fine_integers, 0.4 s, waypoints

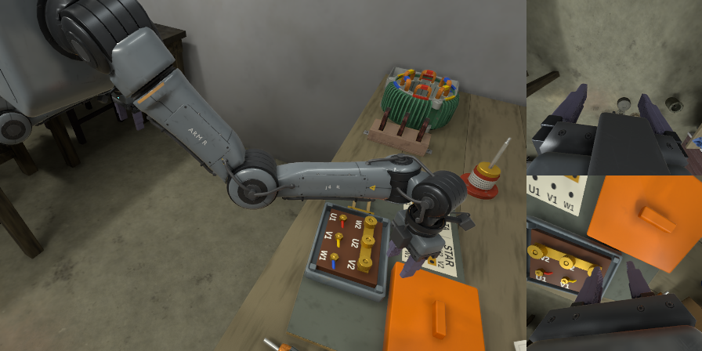R 298 -754 1074, -1 -1 -100, -61 -79 1, 44. L 293 260 1014, 0 0 -100, 0 -100 0, 94. Base. Camera -219 -743 1665, 61 44 -66, 62 -78 4
29797,-75430,107431,29654,-10063,-59,4401,29303,25984,101354,31405,-2,3,9400,0,0,0

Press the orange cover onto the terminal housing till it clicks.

28647,-84072,114070,31163,304,-88,4401,29294,26020,101335,31416,0,0,9400,0,8,3
